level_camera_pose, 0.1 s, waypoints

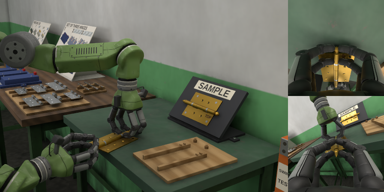R -144 392 871, 66 -6 75, 71 37 -60, 0, tips 18 -7 146, 18 6 146, -18 14 147, -18 -12 147. L -54 415 987, -3 100 -3, 75 0 -66, 5, tips 18 11 130, 18 -10 130, -18 -10 130, -18 13 130. Base. Camera 415, 0 28 96, 100 0 0
R464598468566494575571537440000t500500500i500500500m500500500r500500500 L486604497497600497575500434005t500500500i500500500m500500500r500500500 B500500500

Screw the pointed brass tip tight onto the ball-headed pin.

R465599467568495573552573456000t500502500i500495498m500494498r500506498 L486603497498600497575500434000t501490494i501519486m501520485r501477482
